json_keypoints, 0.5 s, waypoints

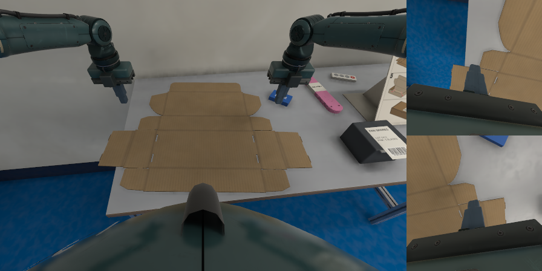R 586 -248 110, 1 1 -100, -1 -100 -1, 0. L 592 262 107, 1 -1 -100, -1 -100 1, 0. Base. Head 0 50. Camera 106 0 498, 64 0 -77, 0 -100 0
{"right": {"points": [585.3, -249.5, 230.1, 586.1, -237.9, 110.2, 585.8, -257.9, 110.0]}, "left": {"points": [591.4, 263.6, 227.0, 592.1, 252.4, 107.2, 592.2, 272.4, 106.9]}, "base": [0.0, 0.0, 0.000], "head": [-0.001, 0.872]}

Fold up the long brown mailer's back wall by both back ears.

{"right": {"points": [576.9, -262.7, 172.1, 577.7, -250.5, 52.3, 577.4, -271.7, 52.0]}, "left": {"points": [583.5, 256.4, 169.9, 583.5, 245.2, 50.0, 583.4, 265.2, 49.8]}, "base": [-0.1, -0.2, 0.000]}
